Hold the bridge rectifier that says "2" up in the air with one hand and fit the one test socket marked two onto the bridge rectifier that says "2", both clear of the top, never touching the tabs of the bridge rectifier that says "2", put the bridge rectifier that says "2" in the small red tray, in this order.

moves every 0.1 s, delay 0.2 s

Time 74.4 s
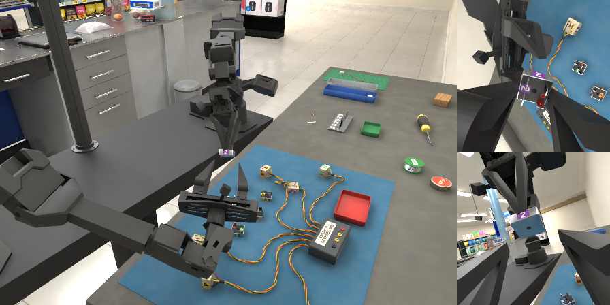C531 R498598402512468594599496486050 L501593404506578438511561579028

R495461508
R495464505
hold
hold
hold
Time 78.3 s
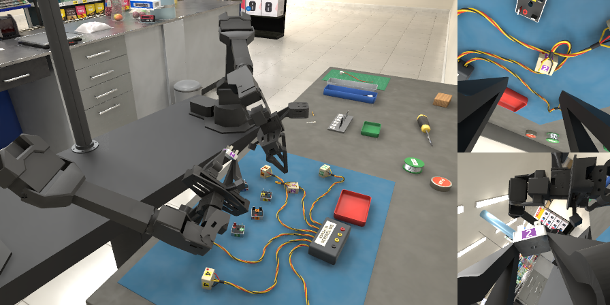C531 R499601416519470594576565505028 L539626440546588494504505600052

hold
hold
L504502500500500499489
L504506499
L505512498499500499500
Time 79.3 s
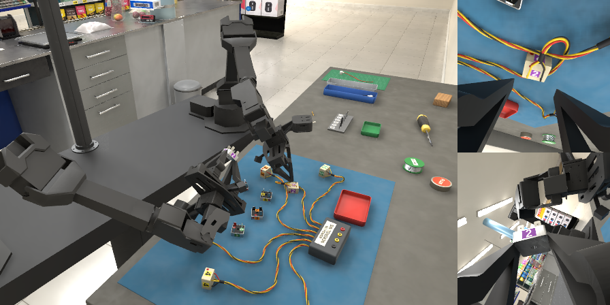C531 R499602417520471594568573508028 L543635441550587499503500600041

L506513499
L505509499
hold
L503501499
hold
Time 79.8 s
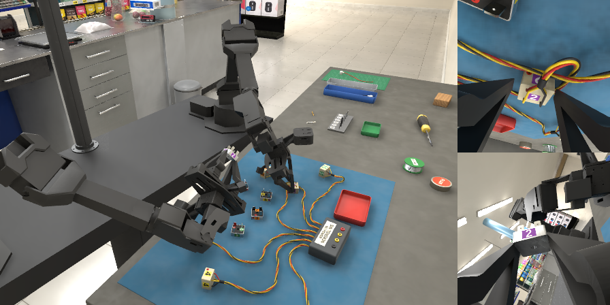C531 R499602417520471594568573508028 L545642441550587499503500600041

hold
L502498499499499500460
hold
hold
hold
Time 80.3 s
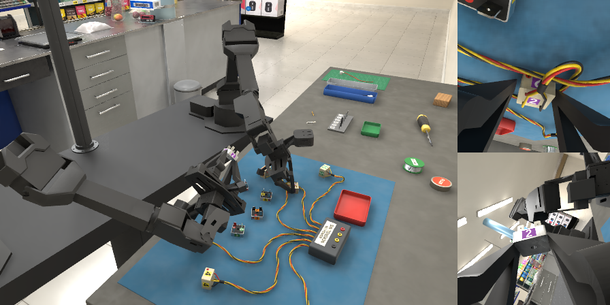C531 R499602417520471594568573508028 L545643441550587499503500600028

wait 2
L502478495497501499500
L501461491494504499500
L497452487494513500500
L492447483494524501500
L488446479495533501500
L485451480498538503500
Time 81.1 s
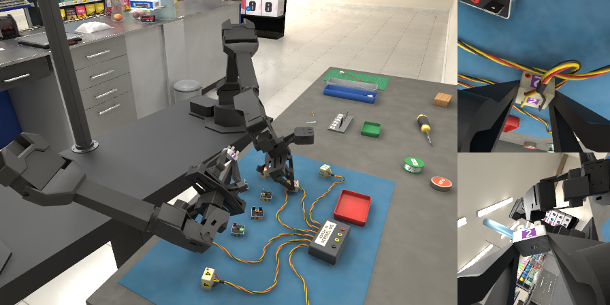C531 R499602417520471594568573508028 L545640440549587496510498599028

L484461484504535508500
L484468489511530513500
L486466492513528518500
L486467495512529522500
L485472497510532525500
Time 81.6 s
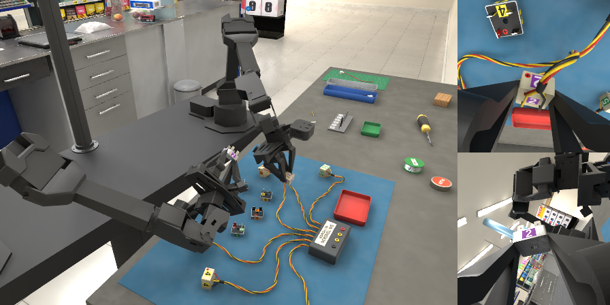C531 R499602417520471594568573508028 L538630435534593485555493583028

L485474497506533525500
L486474497501532524500
L487476497498530521500
L490479497496525518500
L493482497495520513500
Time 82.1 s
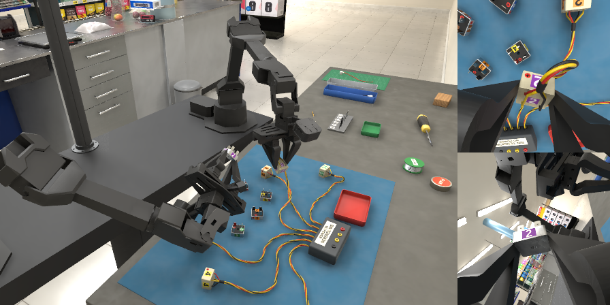C531 R499602417520471594568573508028 L532621434497600491586507550028

L496486497496512509500
hold
L500492498498502502500
hold
L501493498497501500500
